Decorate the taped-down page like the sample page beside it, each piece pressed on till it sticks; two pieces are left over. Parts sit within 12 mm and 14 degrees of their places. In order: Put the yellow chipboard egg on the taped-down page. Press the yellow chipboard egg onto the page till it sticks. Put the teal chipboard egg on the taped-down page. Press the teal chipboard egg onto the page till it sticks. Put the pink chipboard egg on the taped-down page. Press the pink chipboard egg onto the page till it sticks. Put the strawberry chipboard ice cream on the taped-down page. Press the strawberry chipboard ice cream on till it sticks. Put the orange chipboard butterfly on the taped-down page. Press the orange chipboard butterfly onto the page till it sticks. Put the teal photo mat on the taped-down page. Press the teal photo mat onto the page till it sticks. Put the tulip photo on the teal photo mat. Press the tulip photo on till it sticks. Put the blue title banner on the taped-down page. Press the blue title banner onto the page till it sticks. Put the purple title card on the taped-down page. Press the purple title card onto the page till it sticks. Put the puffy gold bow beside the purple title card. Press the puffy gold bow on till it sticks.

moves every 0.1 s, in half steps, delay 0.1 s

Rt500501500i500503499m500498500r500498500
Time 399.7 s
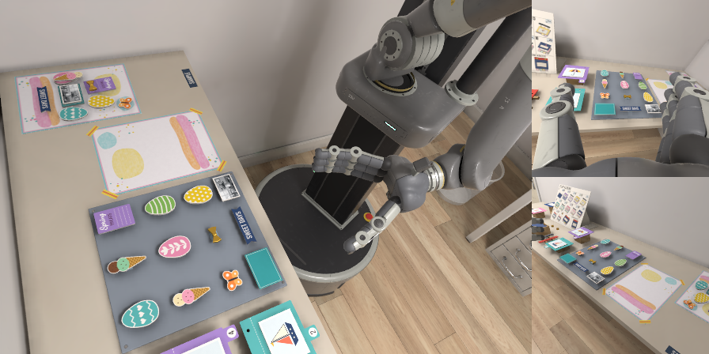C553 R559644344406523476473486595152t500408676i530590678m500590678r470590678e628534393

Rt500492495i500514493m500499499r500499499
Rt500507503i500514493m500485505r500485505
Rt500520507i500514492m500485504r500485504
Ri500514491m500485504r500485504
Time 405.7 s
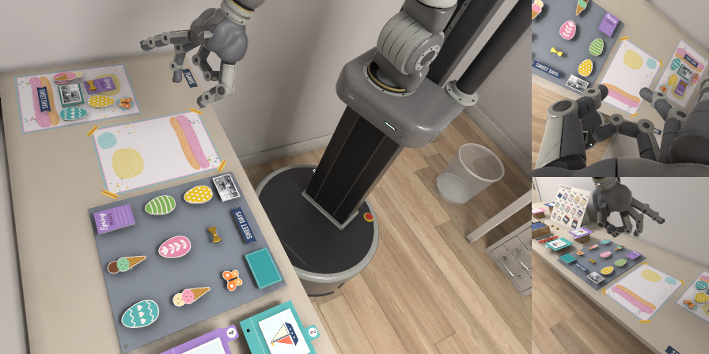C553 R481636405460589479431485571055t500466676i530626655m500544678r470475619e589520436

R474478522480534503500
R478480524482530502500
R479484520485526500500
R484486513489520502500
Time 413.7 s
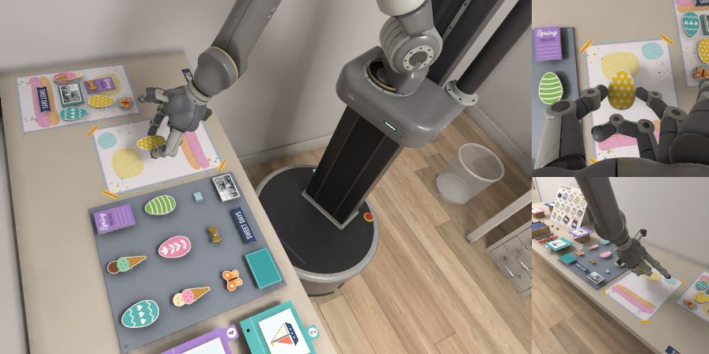C553 R456684407447584488476498597047t500466675i530624657m500536679r470475619e541543436

R439528551501510503500
R461542534502508501500
R484550513
R497542501
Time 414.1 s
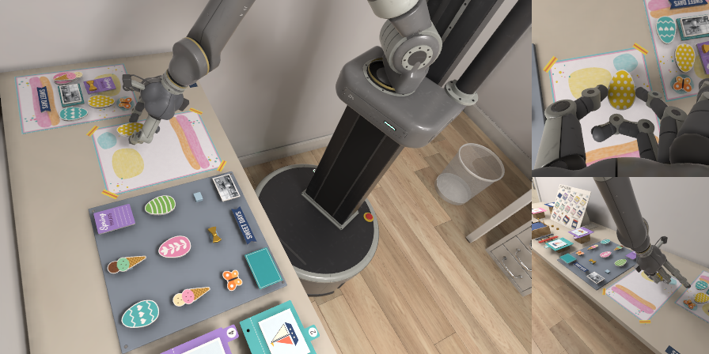C553 R444691416447584492482498598047t500466675i530624657m500536679r470475619e532552438

R502530501
R503516499499500502500
hold
hold
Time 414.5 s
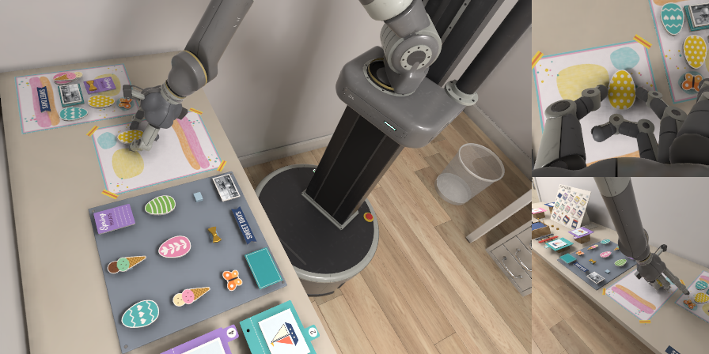C553 R444697416446584492483498598047t500466675i530624657m500536679r470475619e530555441

hold
Rt500502502m500506500
R500500500t500503502
Rm500506501
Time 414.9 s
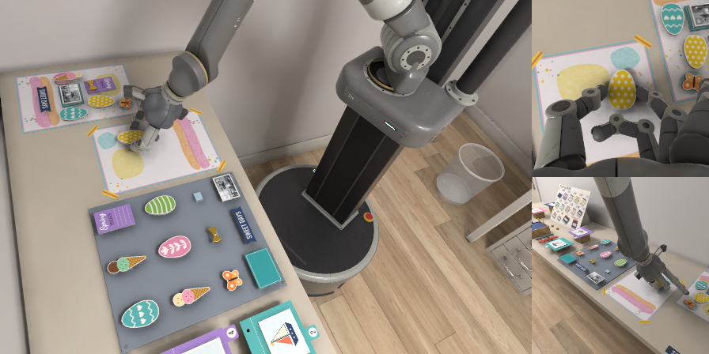C553 R444697416446584492483498598050t500467676i530624657m500540679r470475619e530555441

Rm500506500
Rt500499500m500502500
Rt500499499m500501499
hold
Rt500499499
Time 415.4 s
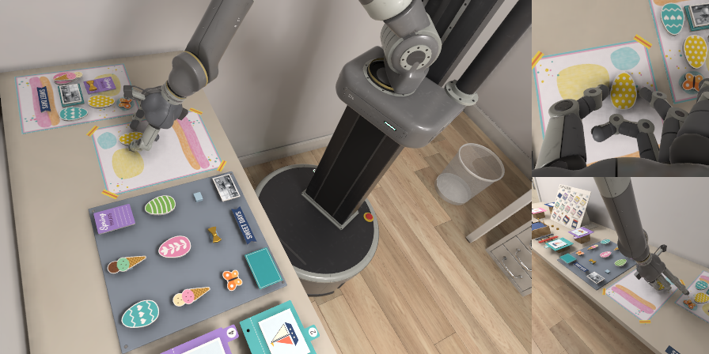C553 R444697416446584492483498598053t500468676i530624657m500544678r470475619e530555441

hold
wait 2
R498482506506500500500i500502498
R496468516514500501500
R494472526518500503500i500502499
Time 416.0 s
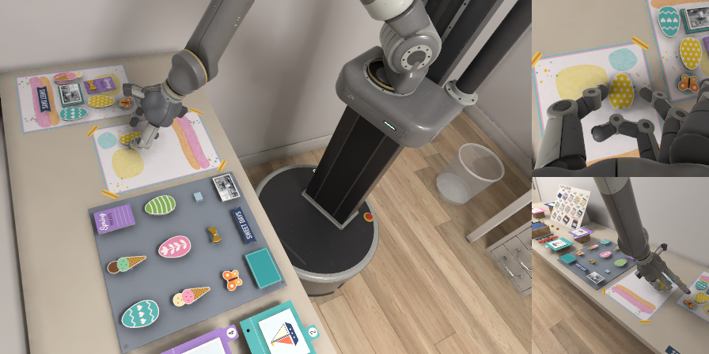C553 R444694418445584496483493598053t500467676i530626656m500544678r470475619e532552435

R490486537520500504500
R488502536518500503500e501506464
R493512523514500503500e494512476
R498518512e490514487
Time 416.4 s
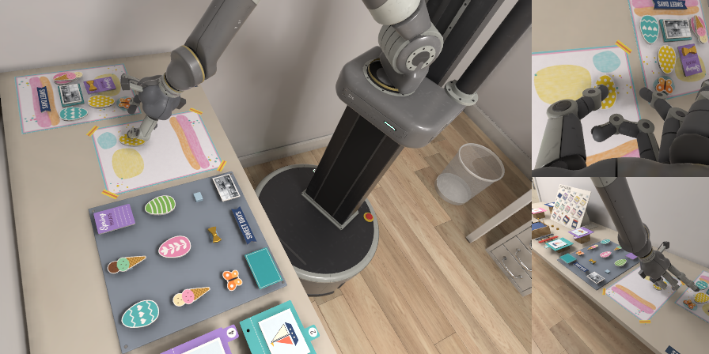C553 R442693425443582506483480597053t500467676i530627655m500544678r470475619e533553427

R500518504e490514498
R500512500e493508502
Rt500499501e496506500
R501508503503502499500t500498502
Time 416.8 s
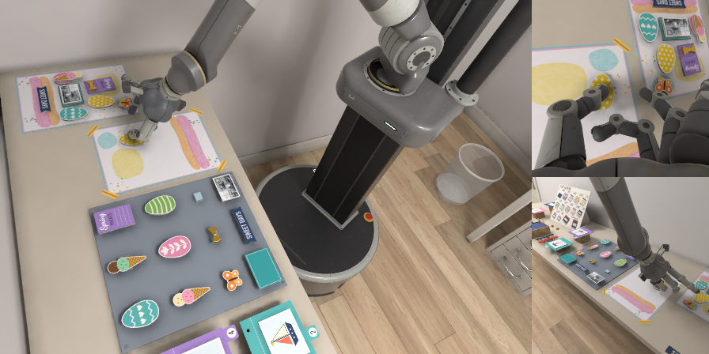C553 R442695425443582506483480596052t500469675i530627655m500544678r470475619e532554428

R501508503t500496502
Rt500495502
R499506502t500494502
R500482500t500493502
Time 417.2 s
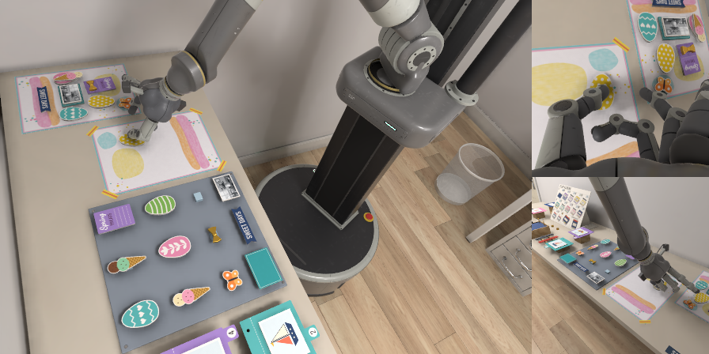C553 R442694425443582507483480597053t500468676i530627655m500544678r470475619e533554427

R503456493500498500500
R509440467498496499500t500499500
R517444440498494499500t500503499
R519466413497494501500t500504499
